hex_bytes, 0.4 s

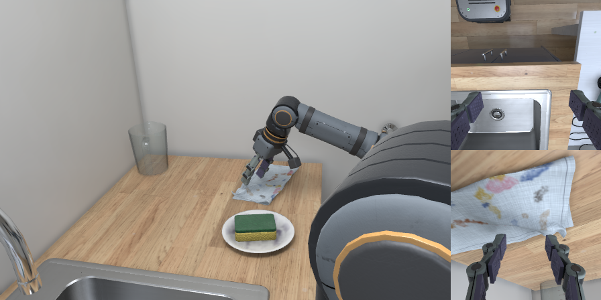R 54 499 953, -36 89 27, -71 -7 -71, 53. L 66 310 106, 0 100 0, -24 0 -97, 106. Camera 546, -2 40 92, 100 6 0

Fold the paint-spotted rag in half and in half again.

7A8A068659F7974D50C367F8802803800800800000
